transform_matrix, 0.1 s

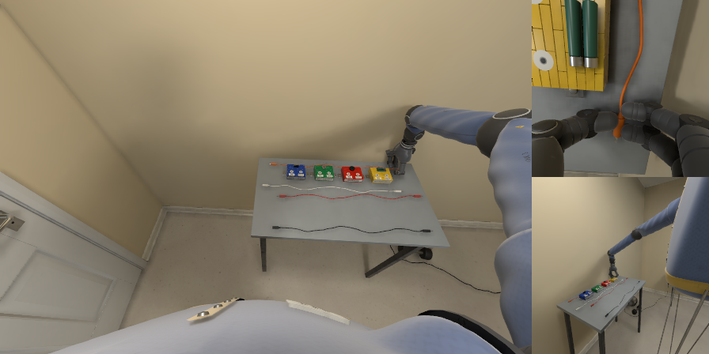R 904 -654 5, 0 -12 -99, 100 2 0, 3, tips 0 -14 159, 15 10 160, -15 12 161. Base. Camera 133 -4 900, 60 4 -80, 6 -100 -1
matrix: -0.016 1.000 0.001 0.904 0.992 0.016 -0.125 -0.654 -0.125 -0.001 -0.992 0.005; gripper: 0.003; thumb: 0.000 -0.014 0.159; index: 0.015 0.010 0.160; middle: -0.015 0.012 0.161
base: 0.000 0.000 0.000

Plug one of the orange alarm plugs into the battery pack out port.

matrix: -0.016 1.000 0.000 0.903 0.993 0.016 -0.120 -0.652 -0.120 -0.002 -0.993 0.018; gripper: 0.000; thumb: 0.000 -0.008 0.156; index: 0.015 0.006 0.158; middle: -0.015 0.006 0.158
